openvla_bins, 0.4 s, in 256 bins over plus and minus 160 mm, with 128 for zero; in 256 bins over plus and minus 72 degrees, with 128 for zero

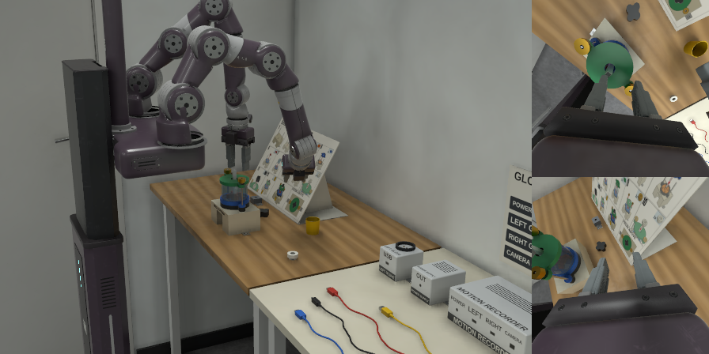R 90 0 2058, -7 38 92, 100 -2 8, 44. L -87 -39 2081, 1 95 32, 86 16 -49, 44. Base. Camera 803, 0 -95 -30

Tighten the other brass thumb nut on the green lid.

128 128 127 128 128 128 120 136 157 120 128 99 119 120 128 128 128
